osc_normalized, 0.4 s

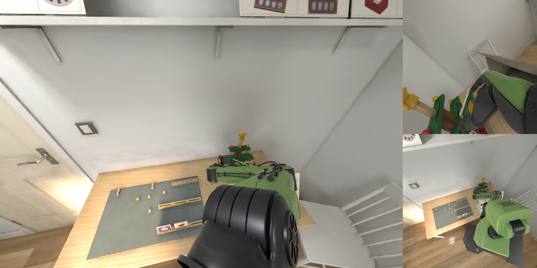R 159 -634 240, 16 -91 -38, -98 -10 -17, 44, tips 15 7 125, 16 87 126, 6 44 63, -10 43 56. Base. Head -60 39. Camera 93 -75 880, 39 -68 -63, -87 -50 0

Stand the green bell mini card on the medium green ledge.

[0.178, -0.131, 0.266, -0.099, 0.071, 0.392, 0.40, 0.007, 0.001, -0.005, 0.000, 0.000, 0.000, 0.000, 0.006, 0.000, 0.000, 0.009, -0.001, 0.000, 0.000, 0.000, 0.000, 0.000]
